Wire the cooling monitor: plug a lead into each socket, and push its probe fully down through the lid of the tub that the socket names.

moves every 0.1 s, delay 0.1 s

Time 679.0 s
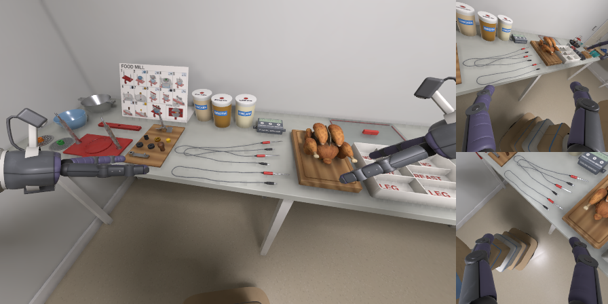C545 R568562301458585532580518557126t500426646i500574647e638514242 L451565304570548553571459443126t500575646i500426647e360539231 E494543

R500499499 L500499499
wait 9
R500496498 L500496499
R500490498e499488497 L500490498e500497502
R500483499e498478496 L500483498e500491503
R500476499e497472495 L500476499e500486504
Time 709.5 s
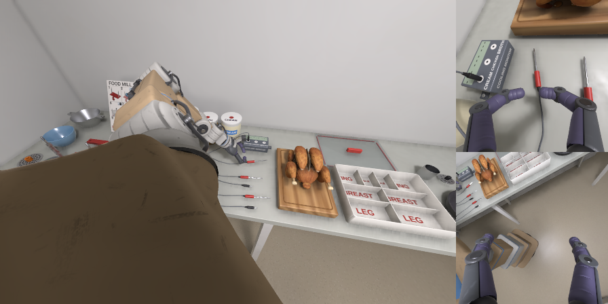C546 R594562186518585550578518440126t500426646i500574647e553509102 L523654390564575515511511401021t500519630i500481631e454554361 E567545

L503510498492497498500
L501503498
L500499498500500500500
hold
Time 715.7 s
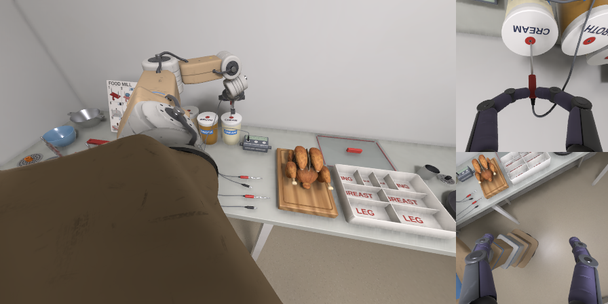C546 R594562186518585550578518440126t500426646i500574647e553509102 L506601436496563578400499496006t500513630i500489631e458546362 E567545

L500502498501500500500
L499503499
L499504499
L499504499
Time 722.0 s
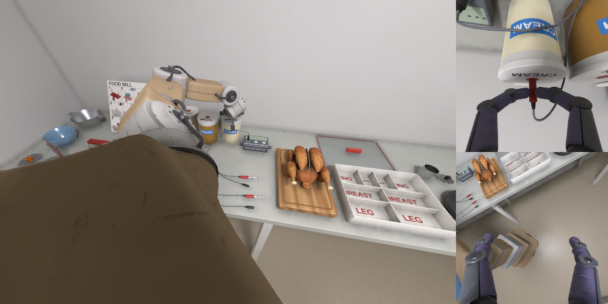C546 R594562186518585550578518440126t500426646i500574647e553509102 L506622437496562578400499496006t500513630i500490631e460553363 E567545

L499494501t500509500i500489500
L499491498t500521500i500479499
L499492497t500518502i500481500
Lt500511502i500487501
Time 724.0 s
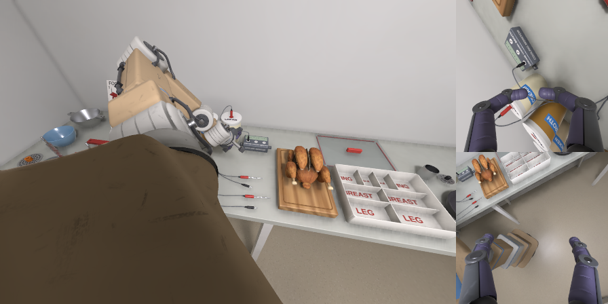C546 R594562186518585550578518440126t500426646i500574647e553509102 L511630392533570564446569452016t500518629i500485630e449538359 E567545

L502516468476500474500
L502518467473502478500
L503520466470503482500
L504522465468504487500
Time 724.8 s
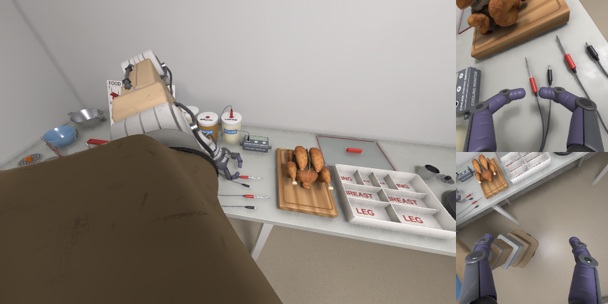C546 R594562186518585550578518440126t500426646i500574647e553509102 L516650362566575500469527409019t500518630i500482630e449543359 E567545

L507520485490503502500
L503512491
hold
L499499499
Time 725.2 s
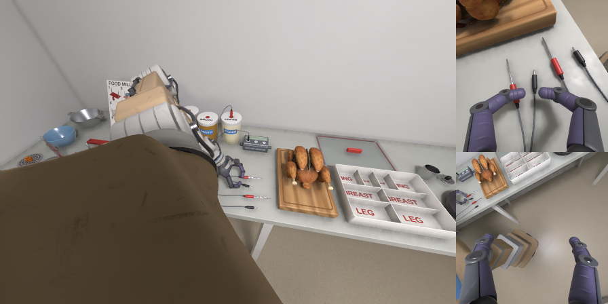C546 R594562186518585550578518440126t500426646i500574647e553509102 L518657356565575487465514407019t500518630i500482630e451552360 E567545

hold
L500498500500500500500
hold
L502501498
L507505496500501500500
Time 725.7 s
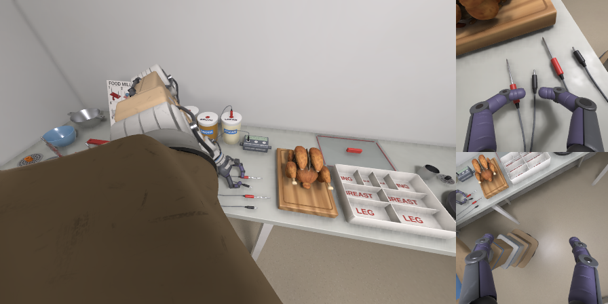C546 R594562186518585550578518440126t500426646i500574647e553509102 L518657357564575487465514407019t500518630i500482630e451552360 E567545

L510509495
L509511495500501501500
L505510496
L502507498500500500500
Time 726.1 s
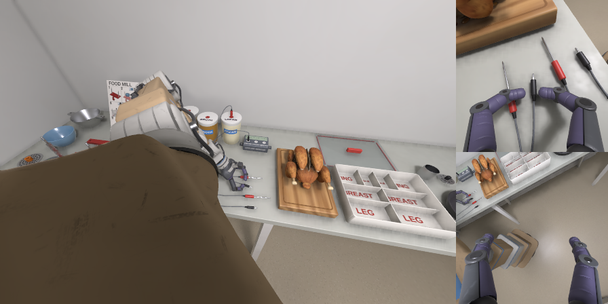C546 R594562186518585550578518440126t500426646i500574647e553509102 L522662355564576486464514408019t500518630i500482630e453558360 E567545

L500504498
hold
hold
hold
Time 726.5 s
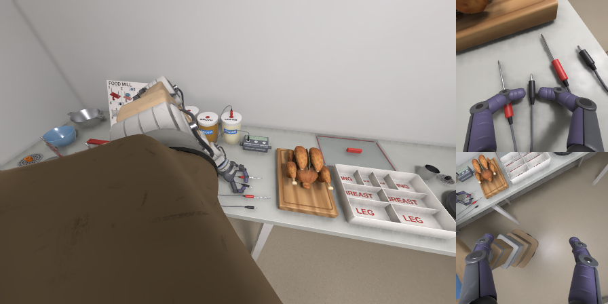C546 R594562186518585550578518440126t500426646i500574647e553509102 L523664355564576486464514408019t500518630i500482630e454559359 E567545

L500499500t500494500i500505500
hold
Lt500495500
Lt500497500i500505500
Lt500498500i500505500
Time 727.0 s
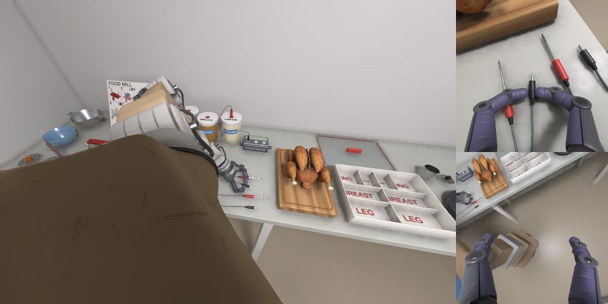C546 R594562186518585550578518440126t500426646i500574647e553509102 L523664355564576486464514408008t500512630i500487630e454559359 E567545

Lt500497500
Lt500501500i500501500
Lt500494495i500511493
L499499499t500486489i500523483
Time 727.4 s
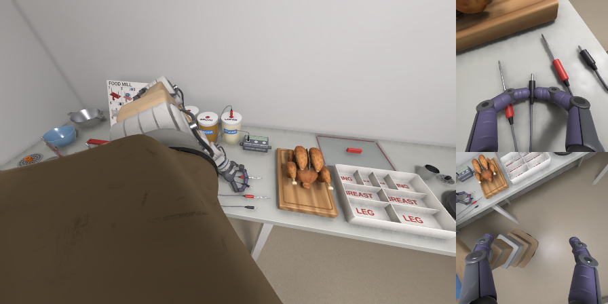C546 R594562186518585550578518440126t500426646i500574647e553509102 L523664355564576486464514408005t500511630i500489631e454559359 E567545

Lt500480484i500530474
L499494500500499500500t500482486i500527478
L500485504500498500500t500484489i500524483
L503476512503495499500t500488491i500519488
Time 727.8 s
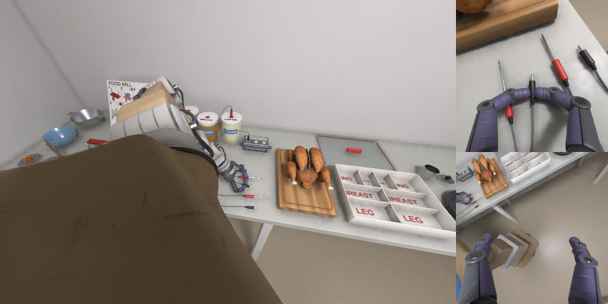C546 R594562186518585550578518440126t500426646i500574647e553509102 L522663355564576486464514408005t500511630i500490630e454559359 E567545

L506471523508491497500t500489493i500516490
L509472532515489497500
L511475538523489499500
L511479539529492503500t500487491i500519487
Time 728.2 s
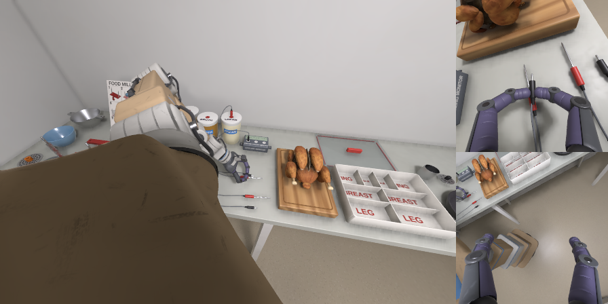C546 R594562186518585550578518440126t500426646i500574647e553509102 L525653365566575503475526407004t500511630i500490631e452551360 E567545

L511483538533496508500t500485489i500522484
L510488532533500513500t500483487i500525481
L510490530532503518500t500481485i500527478
L510492528528504523500t500479483i500529475
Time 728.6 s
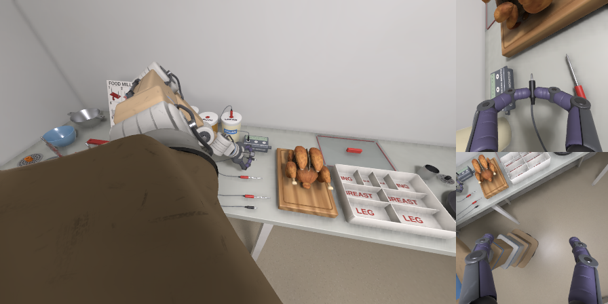C546 R594562186518585550578518440126t500426646i500574647e553509102 L530646382557571540476562425004t500511631i500490631e453552360 E567545

L509494527526505526500t500479482i500530474
L509494526523506529500e526521502
L509495526520506532500e532520503
L510494527517507533500
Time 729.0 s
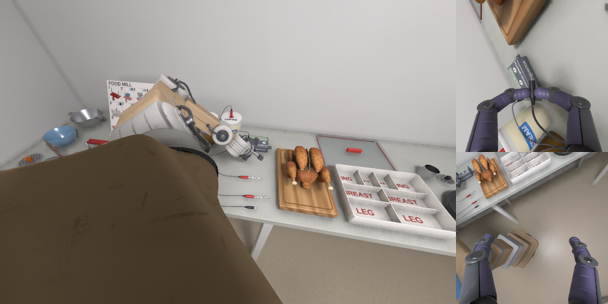C546 R594562186518585550578518440126t500426646i500574647e553509102 L533643396533568566441569458004t500511631i500490630e464562361 E567545

L510495528513507534500
L509497528510507536500
L509499529506507536500
L509501528503506533500
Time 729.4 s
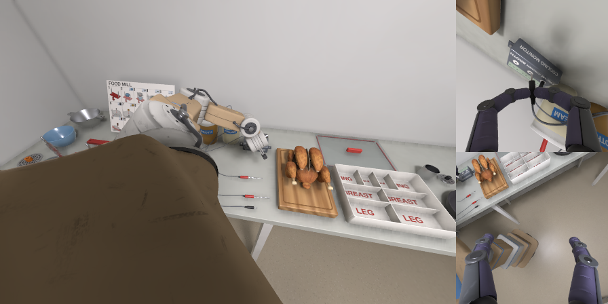C546 R594562186518585550578518440126t500426646i500574647e553509102 L537642409507565576410537477004t500511631i500490630e481570360 E567545

L508503525501505528500
L506505520500504521500
L504507514499503512500
L502506507499502505500
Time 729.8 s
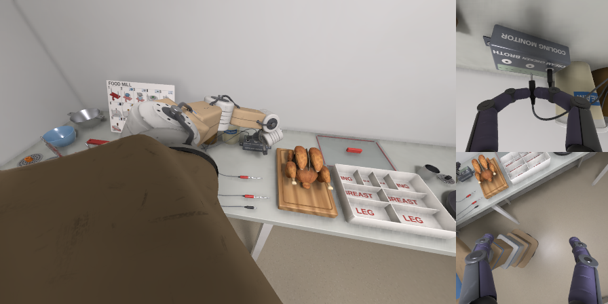C546 R593562186518585550578518440126t500426646i500574647e553509101 L539643419490563577402505483004t500511631i500490630e494571357 E567545

L500503502t500479483i500529476
Lt500482486i500525481
L500499499t500486489i500521486
Lt500489492i500516491
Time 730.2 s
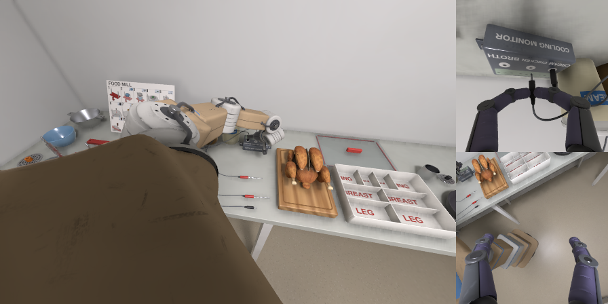C546 R593562186518585550578518440126t500426646i500574647e553510101 L540645421488563576401500485004t500511631i500490631e498572356 E567545

hold
L499498499i500516490
hold
L499499499
L500501498501500500500
